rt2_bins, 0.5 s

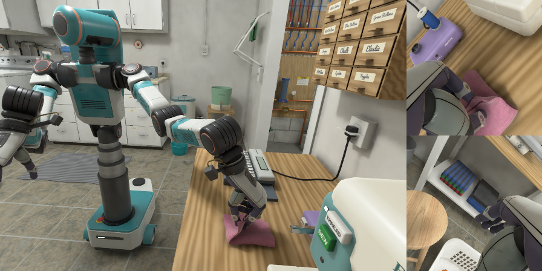R 599 75 89, 0 0 -100, 100 0 0, 93, tips 15 -10 122, 21 103 119, 4 105 123, -13 105 119, -28 101 98. L 605 637 36, -4 -19 -98, -20 -96 20, 0, tips 19 -44 120, 21 -59 122, 6 -37 87, -9 -31 78, -18 -32 70. Camera 1002 557 402, -94 -4 -35, -6 100 4

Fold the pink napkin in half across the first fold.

0 127 128 128 128 128 128 0 128 128 128 128 128 128 128 128 128 128 128 128 128 128 128 127 128 128 128 128 128 255 128 128 128 128 128 128 128 128 128 128 128 128 128 128 128
